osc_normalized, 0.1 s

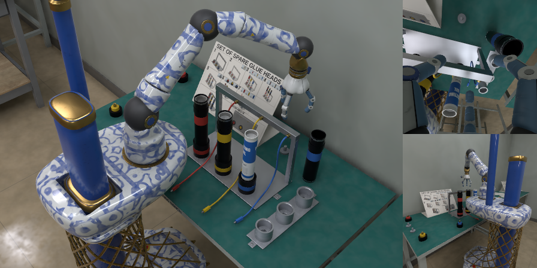R 548 -224 1040, 0 0 -100, -28 -96 0, 90, tips 0 -53 146, 46 27 147, -46 26 147. Base. Camera -568 -990 2132, 49 55 -68, 74 -67 0

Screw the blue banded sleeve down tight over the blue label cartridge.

[0.025, -0.056, -0.022, 0.000, 0.000, 0.095, -0.27, 0.000, 0.000, 0.000, 0.000, 0.000, 0.000, 0.000, 0.000, 0.000, 0.000, 0.000, 0.000]
